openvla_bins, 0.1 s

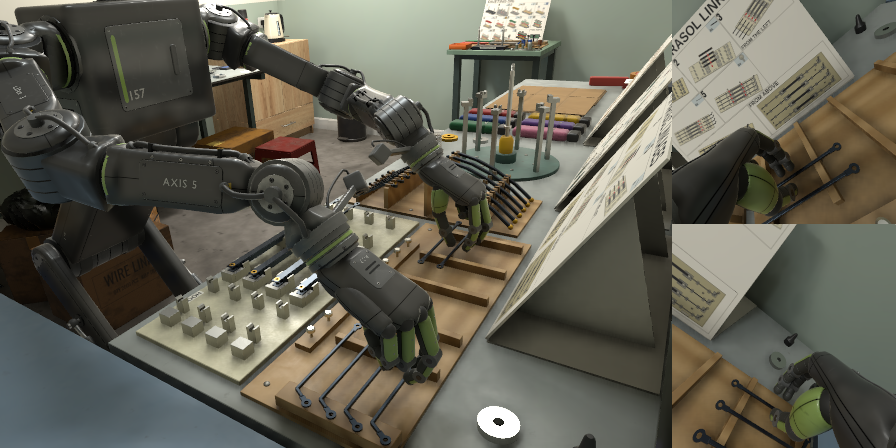R 69 150 550, 13 91 38, 82 12 -55, 17, tips 15 31 125, 24 63 126, 6 62 126, -10 40 66, -22 39 60. L 205 29 843, 13 91 38, -82 -12 55, 14, tips 15 -32 124, 24 -61 126, 6 -62 125, -10 -40 66, -22 -39 59. Base. Camera 420, -6 -90 -43

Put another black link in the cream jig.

128 128 128 128 128 128 45 128 128 128 128 128 128 128 128 128 128 128 128 128 128 128 128 128 128 128 128 128 22 128 124 128 128 133 128 127 133 128 128 128 128 128 128 128 128 128 128
